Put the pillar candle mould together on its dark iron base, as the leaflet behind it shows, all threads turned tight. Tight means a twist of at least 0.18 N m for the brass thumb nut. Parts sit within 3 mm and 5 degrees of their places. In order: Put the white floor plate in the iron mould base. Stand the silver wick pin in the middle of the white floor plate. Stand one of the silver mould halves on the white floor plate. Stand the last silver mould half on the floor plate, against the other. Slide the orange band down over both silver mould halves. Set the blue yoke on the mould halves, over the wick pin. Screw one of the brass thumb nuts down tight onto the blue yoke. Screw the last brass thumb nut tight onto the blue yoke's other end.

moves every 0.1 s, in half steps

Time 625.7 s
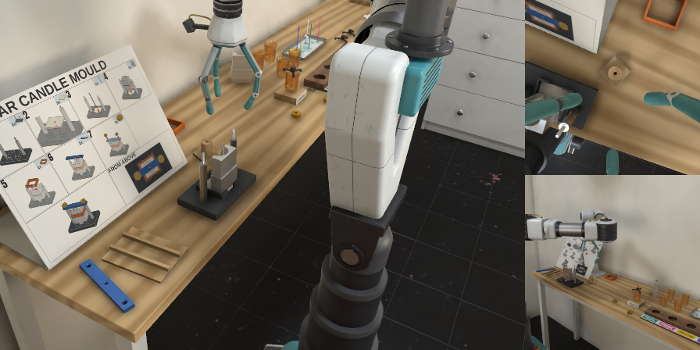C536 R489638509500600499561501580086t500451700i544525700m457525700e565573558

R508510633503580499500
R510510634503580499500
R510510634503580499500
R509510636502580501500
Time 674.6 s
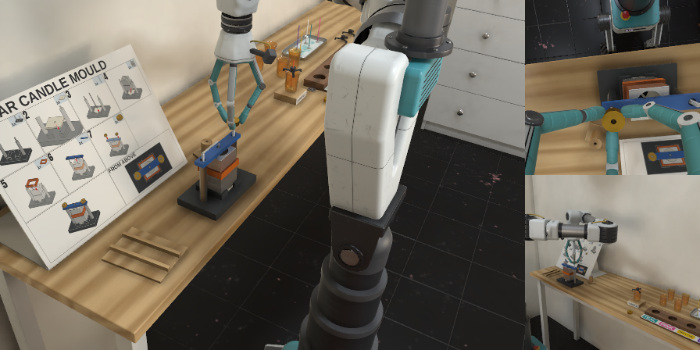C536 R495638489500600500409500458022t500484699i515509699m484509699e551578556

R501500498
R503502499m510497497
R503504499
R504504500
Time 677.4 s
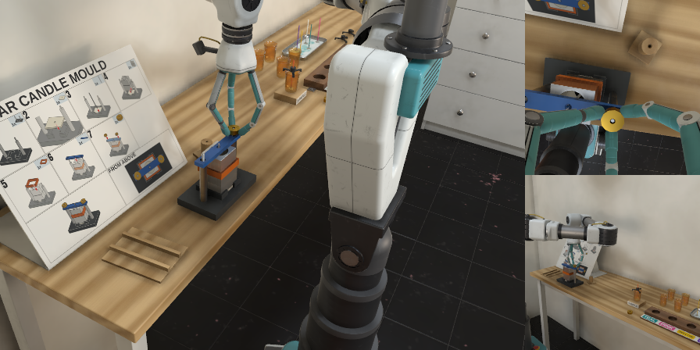C536 R495644489500600499583501556022t500483699i515508699m484508698e553580556

R501498498501650498500
R501498498501652498500e506498501
R501498498501652498500
R503498497502652501500
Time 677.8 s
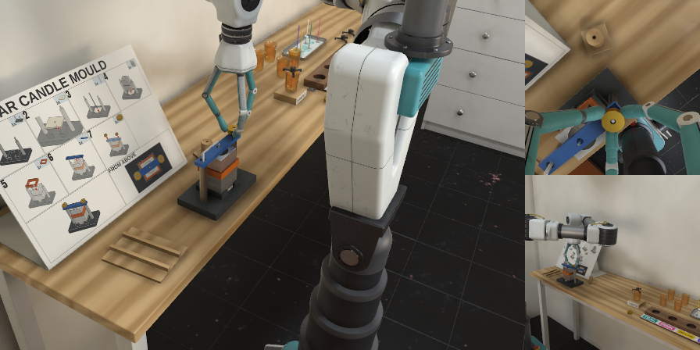C536 R495644489500600499596500472022t500483698i515509699m484508699e552580556

R503498497500652500500
R502498496500652500500e504498500
R502498496501652498500
R502498496501650498500
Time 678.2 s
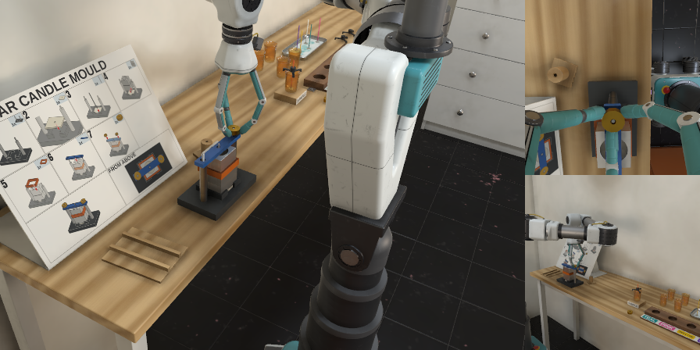C536 R495644489500600500539500408022t500484698i515509699m484508699e552580556

R502498496500650500500
R502498496500652500500
R502498496500644500500e506498501
R500498496500602500500
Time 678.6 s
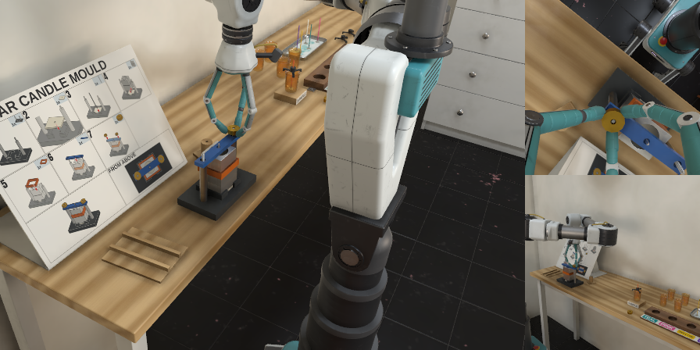C536 R495644489500600500456500410022t500484698i515509699m484508698e552581556

R500496496500554500500
hold
hold
hold
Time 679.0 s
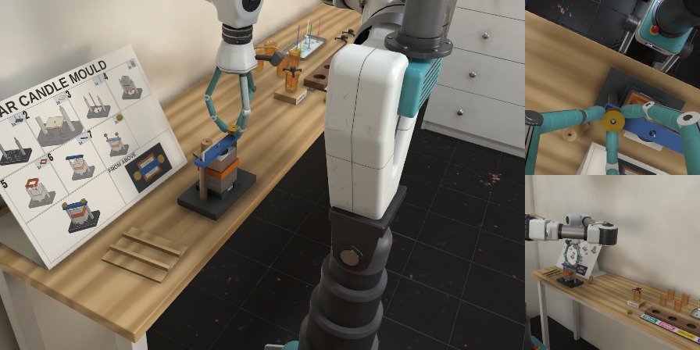C536 R495644489500600500443500418022t500484698i515509699m484508699e552580556

R500498496500488500500t500506499i490496497m509496497
R500498496500472500500t500502499i497499499m503499499
R500498496500432500500t500499500i501500500m500501500
R499498497502392501500i501501500m499501500
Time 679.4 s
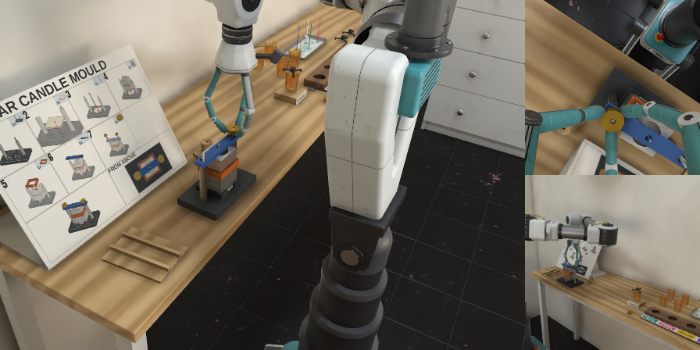C536 R495644489500600500464500407024t500482699i516510699m483508699e552580556

R499498497502362501500t500499500i502501500m499502500
R501498498502352501500t500498500i502501500m498502500e512496503
R501498498500350500500t500497500i502500500
R502498496500350500500m499501500
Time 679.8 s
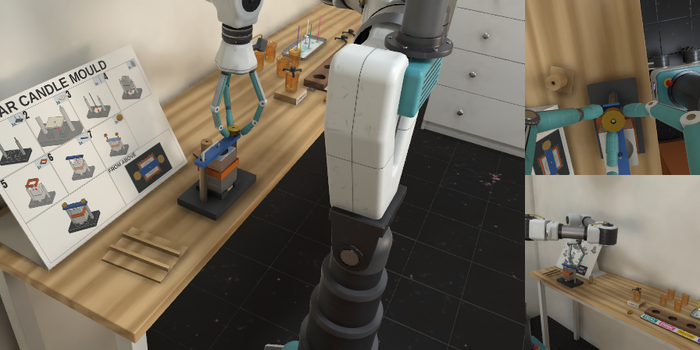C536 R495644489500600500546500411030t500479699i519511699m481510699e552580556

R502498496500348500500t500498500i502501500m499501500
R502498496500348500500t500498500
R501498498500348500500e510496502
R501498498500350500500t500499501m499501501
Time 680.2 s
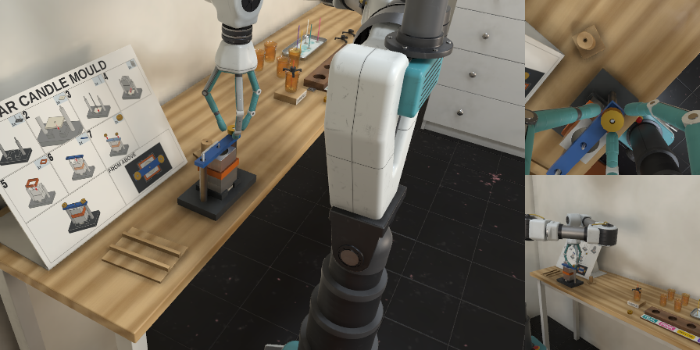C536 R495644489500600500598500480033t500477699i520512699m480511699e552581556

R499498497500350500500
R500498496499348502500
R500498496499348502500
R501498498499348502500e511496500
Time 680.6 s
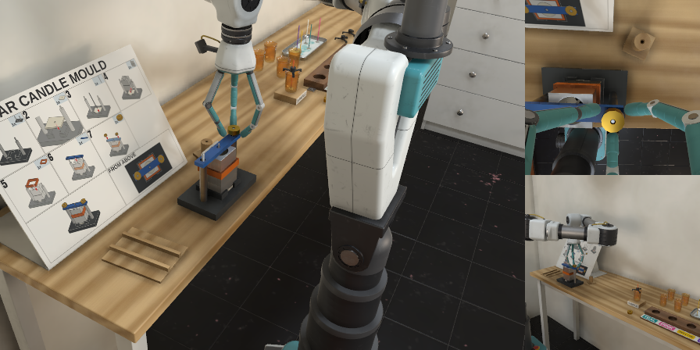C536 R495644489500600499578500563034t500477700i520512699m479512700e552581556

R501498498502350501500
R501498498502350501500
R502498496500348500500
R502498496500348500500
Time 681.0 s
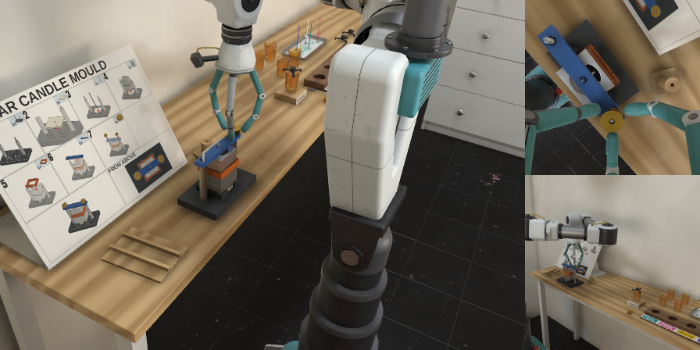C536 R495644489500600500501500600034t500477700i520512699m479512700e552580556

R501498498500348500500e510498502
R499498497500348500500
R499498497500348500500
R500498496500350500500
